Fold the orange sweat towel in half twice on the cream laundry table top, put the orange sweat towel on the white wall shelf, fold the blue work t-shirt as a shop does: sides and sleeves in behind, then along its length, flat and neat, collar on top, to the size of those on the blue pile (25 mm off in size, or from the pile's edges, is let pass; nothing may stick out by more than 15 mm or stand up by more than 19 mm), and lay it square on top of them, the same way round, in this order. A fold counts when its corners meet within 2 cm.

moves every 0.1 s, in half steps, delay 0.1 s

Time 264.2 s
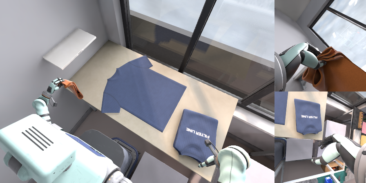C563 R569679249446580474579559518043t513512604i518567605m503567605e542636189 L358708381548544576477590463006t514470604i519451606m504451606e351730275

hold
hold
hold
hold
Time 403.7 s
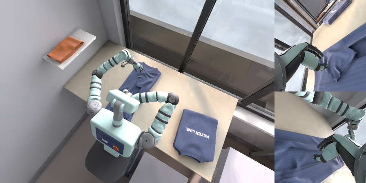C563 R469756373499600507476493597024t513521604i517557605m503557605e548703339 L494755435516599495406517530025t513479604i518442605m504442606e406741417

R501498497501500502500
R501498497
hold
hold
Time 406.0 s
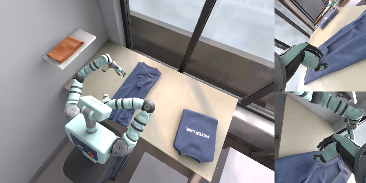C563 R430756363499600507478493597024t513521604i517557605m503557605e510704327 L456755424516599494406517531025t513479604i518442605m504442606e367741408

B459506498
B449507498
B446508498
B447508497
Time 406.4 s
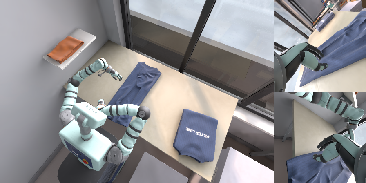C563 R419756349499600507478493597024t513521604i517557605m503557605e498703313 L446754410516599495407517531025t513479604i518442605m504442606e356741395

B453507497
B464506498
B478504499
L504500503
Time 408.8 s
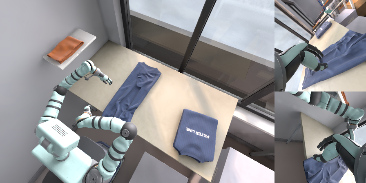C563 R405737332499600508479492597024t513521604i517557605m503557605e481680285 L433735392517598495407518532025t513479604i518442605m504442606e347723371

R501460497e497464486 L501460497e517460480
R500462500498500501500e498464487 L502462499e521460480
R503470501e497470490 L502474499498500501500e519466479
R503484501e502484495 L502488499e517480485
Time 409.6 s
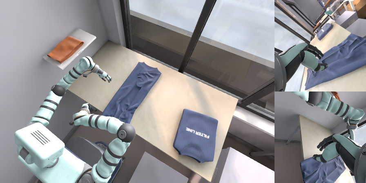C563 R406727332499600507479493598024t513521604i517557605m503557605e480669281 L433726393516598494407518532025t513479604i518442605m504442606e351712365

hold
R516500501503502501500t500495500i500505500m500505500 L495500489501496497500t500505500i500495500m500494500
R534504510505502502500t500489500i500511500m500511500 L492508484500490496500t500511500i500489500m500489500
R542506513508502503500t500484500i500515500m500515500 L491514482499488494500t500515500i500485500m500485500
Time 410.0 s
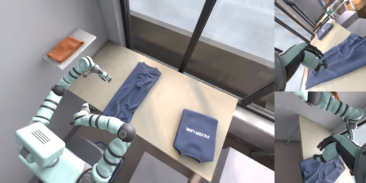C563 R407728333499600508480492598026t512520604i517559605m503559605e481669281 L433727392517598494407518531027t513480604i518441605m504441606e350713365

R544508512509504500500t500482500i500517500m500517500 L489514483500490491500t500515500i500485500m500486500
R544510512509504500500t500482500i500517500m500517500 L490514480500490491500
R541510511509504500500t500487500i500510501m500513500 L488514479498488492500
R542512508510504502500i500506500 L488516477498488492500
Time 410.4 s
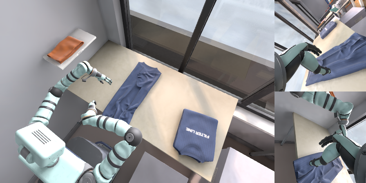C563 R417730336498599514482486597067t512500605i518579605m503579606e489675277 L431730389523597496406524523060t513497604i518424606m504424606e341720365

R545512509510504502500 L488516477500488491500
R546514508509504500500 L488518477500488491500
R545516505509504500500 L488518477499488489500
R544516503512506501500 L488520475499488489500
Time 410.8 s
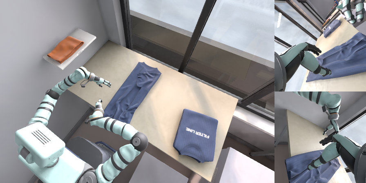C563 R427734339497598521485479597079t512493604i518584606m503586605e496681272 L429735385530595499406530513063t513499604i518422605m504423606e332727363

R543516501512506501500 L488522475498486492500
R542518499512504501500 L488522475498486492500
R541518497512504501500 L488522472499486489500
R539520494512506501500 L488522470499486489500
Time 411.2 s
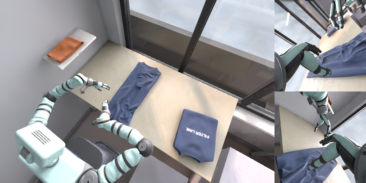C563 R436738340497596529489471595079t512493604i518583606m503586605e502688266 L426740380537593502407537503064t513499604i518422605m504423606e324733359

R538522492510506502500 L486522471499486489500
R535522489510504502500 L486524471499486489500
R533522486512504501500 L488526470499486489500
R533524481513506500500e516532465 L488524470499484489500
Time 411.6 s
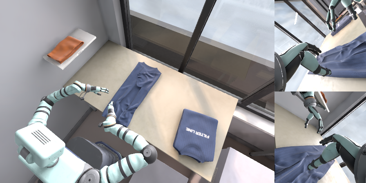C563 R445743339497593537493463593079t512493604i518583606m503586605e507696258 L424746374544589506411545492064t513499604i518422605m504423606e316741354

R531524478514506502500 L487524469499484489500
R529526472516504501500 L488526468501486488500
R530526467517504498500 L488526468504486489500
R529528463518506500500 L487526464504488489500
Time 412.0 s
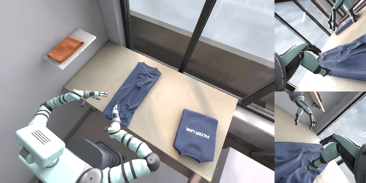C563 R452749335498588547496453588079t512493604i518583606m503586605e511704249 L421752368551585511417552482064t513499604i518422605m504423606e311751346

R527530460518506500500 L485524461504488487500
R525530456517504498500 L486524458504488487500
R523530457518504500500 L487524455504488487500
R522532460518506500500e498534447 L487524455506488486500
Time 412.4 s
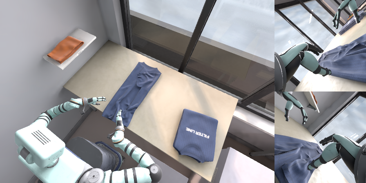C563 R459756327500581558499442581079t512493604i518583606m503586605e513714235 L418758360557580519424561476064t513499604i518422605m504423606e308764332

R522534462515506499500 L488524457507490487500
R517534467515504499500 L488524462505490488500
R513536471518504500500 L488526463504488489500
R509534478518504500500 L492528466505488488500
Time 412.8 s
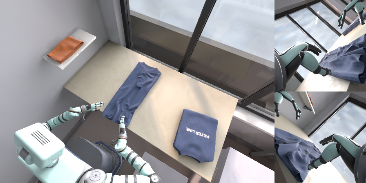C563 R463763319503574568502432573079t512493604i517583606m503586605e512721224 L416764351563572528433569473064t513499604i518422605m504423606e307774312

R507534483515504499500 L495526471505490488500
R503536487513504498500 L496528478505490488500
R499536494511502499500e491534500 L496530484504490489500
R499536498507500501500 L497532490502492490500
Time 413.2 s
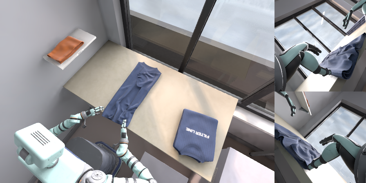C563 R465771315505565576504424565079t512493604i517583606m503586605e510730219 L415770345566565536442576470064t513499604i518422605m504423606e308779294

R499534503504500500500 L500532496503496492500
R501534502504500498500 L501534497
R500536500504500500500 L499536498503500496500
R500536500506500499500 L499536498
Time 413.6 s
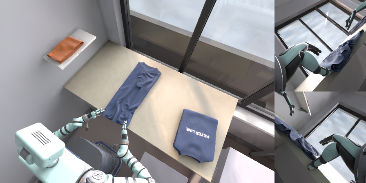C563 R466780316505561579504421561079t512493604i517583606m503586605e508737219 L415778344569561540447579470064t513499604i518422605m504423606e308780286

R500532500 L500534500501500497500
R500518500 L500518500
R500504500
Re501498506
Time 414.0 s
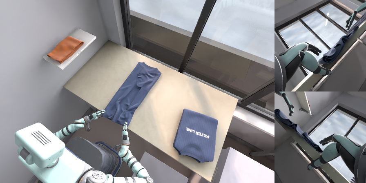C563 R466787316505559581504419559079t512493604i517583606m503586605e505742220 L415785344570559540449581471064t513499604i518422605m504423606e308780285

L497498499
hold
hold
hold
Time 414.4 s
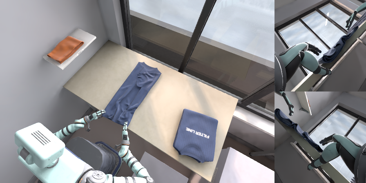C563 R466787316505559580504419559079t512493604i517583606m503586605e505742220 L415785344570559540449581470064t513499604i518422605m504423606e308779285

R498496501
L496496502
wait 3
R497500499t500505500i500499499m500495500 L498500496t500494500i500504500m500505500
R497504499502502499500i500499499 L496504493
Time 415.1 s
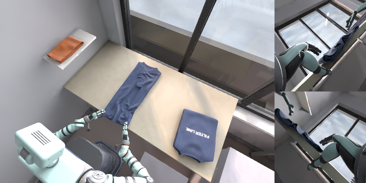C563 R466787316505559580504419559079t512493604i518583606m503586605e506742220 L415785344570559540449581470064t513499604i518422605m504423606e308779286

R498508501i500500499 L496506491t500494500i500504500m500505500
R498510501t500501500i500502499 L495506489t500499500i500499500m500500499
R499510498i500503498 L493506490t500492500i500505500m500503499
R499510498i500505498 L494506492t500499500i500502500m500501500
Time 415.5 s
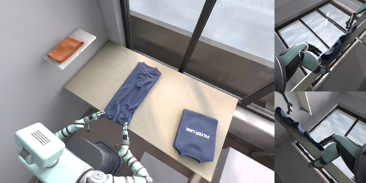C563 R466789317506558581504419558069t513498604i517579607m503581605e504744221 L414786343570559540449580470053t513493604i518426605m504428605e307779284

R498510501t500506501m500498500 L496506491502500499500t500496500i500503500m500502500
R498506501t500501500i501506498m500499500 L496504493t500503500m499500500
Rt500499500i501503499 L497502495t500502500
Ri500502499
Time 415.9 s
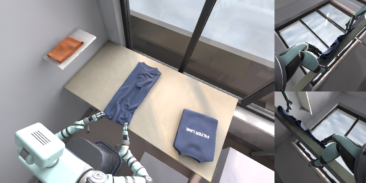C563 R466791317506558581504419558067t513501605i517580607m503580605e504745221 L413788341570559541449581471048t513490604i518429606m504430605e307779282

Ri500502499
hold
R497498499i500503498 Lm501500500
R497500499t500502501i500506499m500499500
R500502500t501512501i500499500m500496500
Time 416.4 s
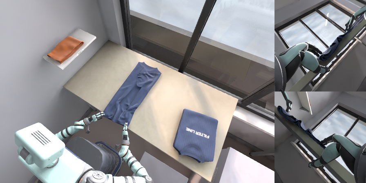C563 R466792317506559581504419558069t512498605i517579607m503580605e504745221 L413788341570559541449581471050t513491604i518429606m503429605e307779282

Rt501522500i500492501m500492500
R499500498t501526498i500486502m500491499
R497502499t500489499i500502499m500504500
R496502497i500504497m500506500
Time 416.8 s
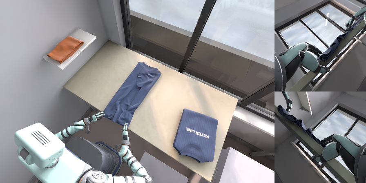C563 R466792317506558581504419558044t513520605i517577607m503575605e503746221 L413788341570559541449581471050t513491604i518429606m504429605e307779282

R496500493m500506500
R496498491i501501498m500503500
R492498488m500501500
R491500487m500499500
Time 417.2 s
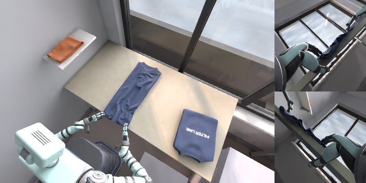C563 R465793316506559581504419558070t513499605i518582604m503582605e503746220 L413788341570559541449581471050t513491604i518429606m504429605e307779282

R492500484
R492500484i500499501
R490502485i500498501
R490502485m500498500
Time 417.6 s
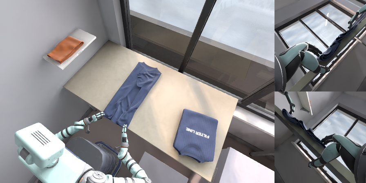C563 R464793312506558581504419558072t513498605i518583604m503582605e503746218 L413788341570559541449581471050t513491604i518429606m504429605e307779282

R493502486i499497501
R495502489i499496501
Ri499495501m500496500
R496500497
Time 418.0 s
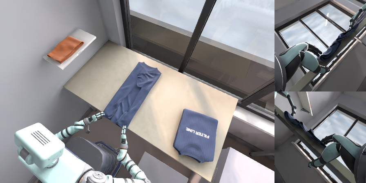C563 R463794310506558581504419558072t513498605i518583605m503584605e502747217 L413788341570559541449581471050t513491604i518429606m504429605e307779282

Ri500494501m501495500
Rm501494501
Ri500494502
Rm500494501
R499502498m500493500
Ri501494500
hold
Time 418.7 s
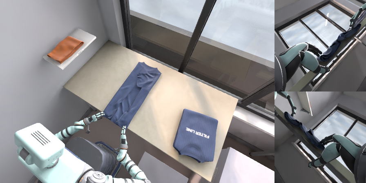C563 R462793310506558581504418558071t513498605i517581606m503582605e502747216 L413788341570559541449581471050t513491604i518429606m504429605e307779282

Rm500493500
Ri500495501
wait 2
Rm500493501
hold
R501502502503500501500t500499500i499499500m500497500 L501498502502500495500
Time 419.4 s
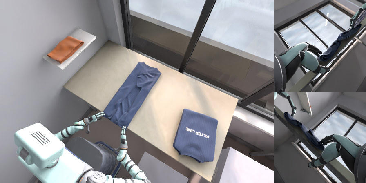C563 R462793310506558581504418558070t513498605i518580606m504582605e502747216 L413788341570559541449581471050t513491604i518429606m504429605e307779282

R501502506513500500500t500504500i499497500 L504498507506500486500
R500500509520500499500t500500499i500499500m499500500 L507498510510500479500
R500498509521500498500t500503499i500496500m500501500 L507500510512500479500
R499496507520500499500t500504500i500495500 L506498508511500481500
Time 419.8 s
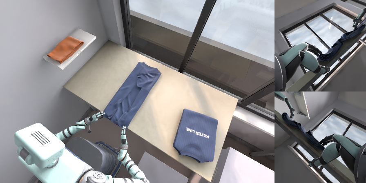C563 R463793311506548587504412548068t513500605i518579605m503581605e500750217 L415788343576548543458588476050t513492604i518429606m504429605e308779283

R498494505518500500500t500506500i500495500 L505498506509500487500
R500492504513500498500t499506500i500495500 L502498504506500490500
R499490503506500499500t499505500i500495500
R499490503t500505500i500495500 L500496500501500497500t500499500
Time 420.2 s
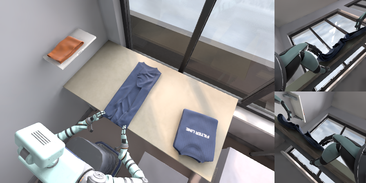C563 R463792313506538592503407538059t513506604i518573605m504582605e498754218 L416788344580538546467592481050t513492604i518429606m504429605e311780285

R499490503t500505500i500495500 L500496500t500493500i500504500m500502500
R498490501i500498500m500497500 L500496500t500495500m500504500
R498490501t500501500i500499500m500498500 L500494500t500497500i500504500m500505500
R499490503t500504500i500495500m500493500 L499492498t500496500i500505500m500505500
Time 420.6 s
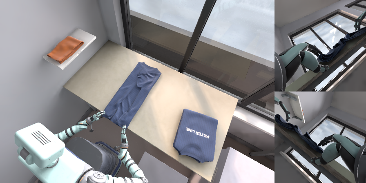C563 R463790313506538592503407537051t513511604i518568605m504580605e498753218 L416788344581537546468593481042t513487604i518433606m504432605e311781285

R498490501m500489500 L499492498i500505500m500505500
R498490501i500495500m500488500 L499492498t500496500i500506500m500505500
R498490501t500503500i500495500m500488500 L499492498t500496500i500505500m500505500
R498490501t500503500i500495500m500488500 L497492499t500496500i500506500m500505500
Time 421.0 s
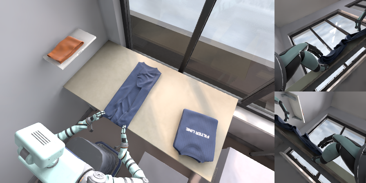C563 R463789314506538592503407538039t513514604i518563605m504568605e499753218 L417786344580538546468593481032t513483605i518439606m504438605e311781285

R498492501t500503500i500495500m500490500 Lt500496500m500505500
R498492501t500507500i500495500m500495500 L499494498t500496500i500505500m500505500
R498492501t500504500i500495500m500495500 L499494498t500495500m500504500
R498492501t500504500i500495500m500495500 L499494498t500495500i500504500m500505500
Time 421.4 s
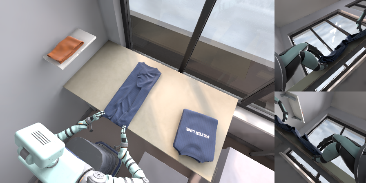C563 R463787314506538592503407538025t513519605i518557605m504558605e499752218 L417786344581537546468593481021t513479605i518445606m504444605e311780285

R499492498t500504500i500496500m500495500 Lt500495500
R499492498t500505500i500495500m500495500 L496494497t500495500i500504500m500504500
R497492499t500505500 Lt500497499i500504499m500501500
R497492499t500505500i500496500m500496500 L496496497t500491497i500508498m500503499
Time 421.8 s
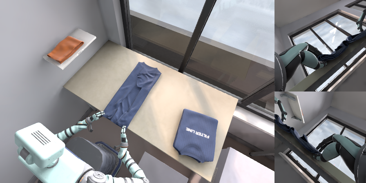C563 R463786314506538592503407538015t513524605i518551606m504551605e499752218 L416785344581537546468593481011t513473605i518449606m504449605e311780284

R497492499t500505500 L498496496t501485495i499511496m500506498
R497492499t500505500i500494500m500495500e503494505 L498496496t501486495
R499492498t500505500i500494500m500495500e504494504 L496496497
Rt500505500i500493499m500495500 Lt502489496i500508497
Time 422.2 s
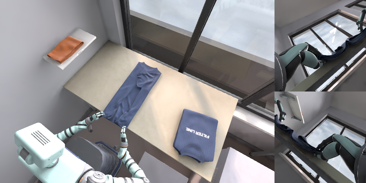C563 R463785314506538592503407538003t513530605i518546606m504546606e500750218 L416784343581537546468593481002t512467603i517454604m504452604e311780284

R497496499t500505500i500493498m500495500 L497496499m500504498
Rt500507500i500493498m500494500
Rt500505499i499497499 Lt502488496i500509497
Rt500512496i499492497m500496497
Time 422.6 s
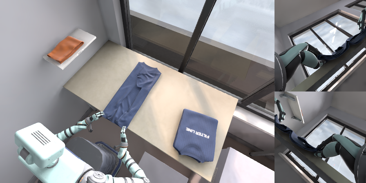C563 R463785314506538592503407537000t513531606i519544606m504542607e500750218 L416784343581538546468593481001t513467603i518454604m504452604e310780284

Rt501519493i498487495m500493496
Rt502524491i498485493m501492495 L499498498m500505498
Ri498485494m501492496 Li498510496
Lt501487495
Li499510496
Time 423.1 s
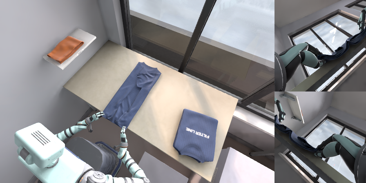C563 R462785314506538592503407537000t513531606i517544606m504542606e500751218 L416784343581537546468593481001t513467603i517454605m504453604e310780284

hold
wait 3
R501484497495500503500 L496486502495500503500
R505472497489500505500 L496474504490500507500
R506466499490500507500 L496468504488500508500
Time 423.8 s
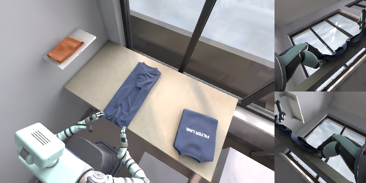C563 R463784314506539592504408539000t512531606i516544606m504541606e501749218 L416783344580539545467592479001t513467603i518454605m504453604e310780284

R504464500490500507500 L496466506487500506500
R505462502488500508500 L497462508490500507500
R506462504488500508500 L497460508490500507500
R507458505488500508500e519462502 L500460509487500506500
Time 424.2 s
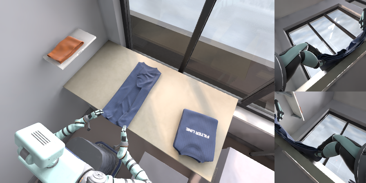C563 R464777314503548588509412547000t512531606i516544606m504541606e504743216 L415777345578548541461588472001t513467603i518454605m504453604e309780285

R506456508488500508500e519460506 L503456510487500506500
R505452511487500506500e516460505 L506452513488500508500
R509450513487500506500e516458505 L507450514488500508500
R510446515488500508500e516454510 L506446517488500508500
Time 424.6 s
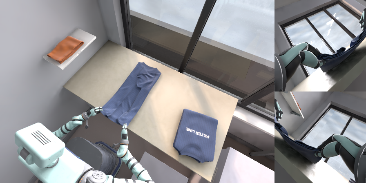C563 R466768316500556583514418555000t512531606i516544606m504541606e508734216 L416768348575556536456582463001t513467603i518455605m504453604e312781289

R511444517488500508500 L509444518488500508500
R512442519488500508500 L510442520488500508500
R512442519488500508500 L510442520487500509500
R512442519487500506500 L510442520487498509500
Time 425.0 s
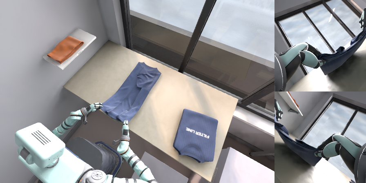C563 R469755321496564576520426564000t512531606i516544606m504541606e512720219 L419755352570565529451574455001t513467603i518455605m504453604e322782302

R512442519487500506500 L510442520488498508500
R512442519488500508500e505440515 L510444520488500508500
R510444520488500508500 L510446520488500508500
R509446518487502506500 L509448518488500508500
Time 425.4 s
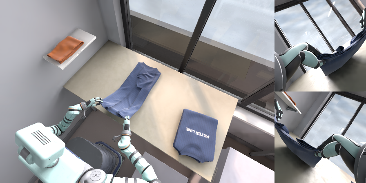C563 R472745324492570571523432570000t512531606i516544606m504541606e514711221 L421745356567571524447567449001t513467604i518455605m504453604e331780312

R510448515487502506500 L508448516488500508500
R509448513488500508500 L507448514488500508500e552470555
R509448513488500508500 L505448515488500508500
R507450514488500508500 L505450515490498507500
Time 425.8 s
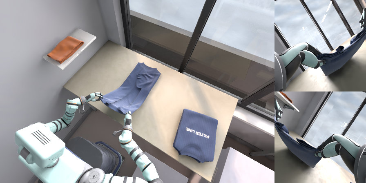C563 R474734328489576564527441576000t512531606i516544606m504541606e514700222 L424734360562576517443559443001t513467604i518455605m504453604e342774325

R507450514488500508500 L507450514490498507500
R507450514487500506500 L507450514488500508500
R507450514489500505500 L507450514487500506500
R507450514490500507500 L505450515489500505500
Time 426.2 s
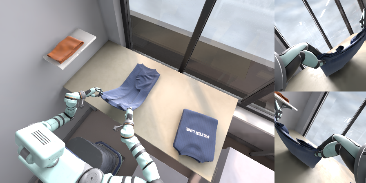C563 R476724332484581556531450581000t512531606i516544606m504541606e512691224 L425724363558581510440550438001t513467604i518455605m504453604e351764337

R506452513488500508500 L504452513490500507500
R504452513490500507500 L506452513490500507500
R504452513489500505500e492466515 L506452513490500507500e526446534
R506452513489500505500 L504452513489500505500
